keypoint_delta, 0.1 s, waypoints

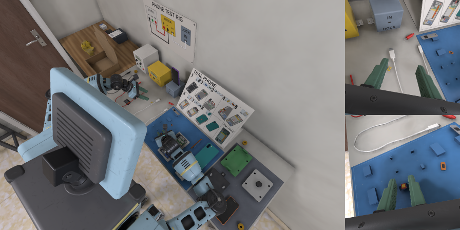R -120 917 447, -35 64 68, 89 0 46, 23. L -217 827 680, 67 74 12, 18 -1 -98, 54. Base. Camera 945, -5 85 53, 100 5 0

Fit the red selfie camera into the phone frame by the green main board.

R498503501502502500503502499 L500500499 B500500500
